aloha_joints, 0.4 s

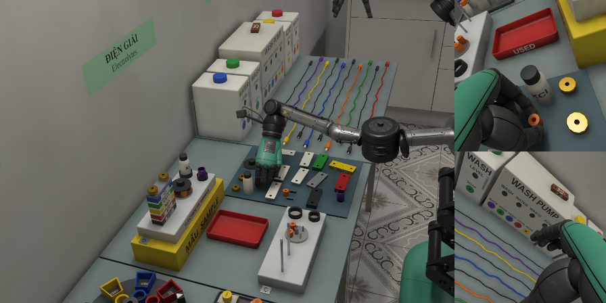R joints 130 62 -75 96 -93 98 -147, 518 -297 339, 0 0 -100, 100 0 0, 96, tips 15 -12 123, 21 106 124, 4 106 125, -13 107 122, -28 104 102. L joints 97 21 -85 47 48 -103 130, 691 301 24, 22 5 -97, 24 -97 0, 5, tips 15 -32 124, 16 -60 126, 7 -43 74, -10 -40 66, -21 -39 59. Torso joints 181. Base. Camera 292 1412 929, 34 -76 -56, -93 -35 -8
[1.686, 0.374, -1.481, 0.820, 0.835, -1.801, 2.265, 0.05, 0.015, -0.032, 0.124, 0.016, -0.060, 0.126, 0.007, -0.043, 0.074, -0.010, -0.040, 0.066, -0.021, -0.039, 0.059, 2.275, 1.079, -1.313, 1.669, -1.628, 1.706, -2.564, 1.00, 0.015, -0.012, 0.123, 0.021, 0.106, 0.124, 0.004, 0.106, 0.125, -0.013, 0.107, 0.122, -0.028, 0.104, 0.102, 0.181, 0.000, 0.000, 0.000]

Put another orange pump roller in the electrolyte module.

[1.697, 0.374, -1.489, 0.820, 0.845, -1.805, 2.262, 0.00, 0.016, -0.043, 0.121, 0.018, -0.049, 0.122, 0.007, -0.043, 0.070, -0.010, -0.040, 0.061, -0.020, -0.039, 0.056, 2.274, 1.080, -1.313, 1.670, -1.628, 1.705, -2.564, 1.00, 0.015, -0.012, 0.123, 0.021, 0.106, 0.124, 0.004, 0.106, 0.125, -0.013, 0.107, 0.122, -0.028, 0.104, 0.102, 0.181, 0.000, 0.000, 0.000]
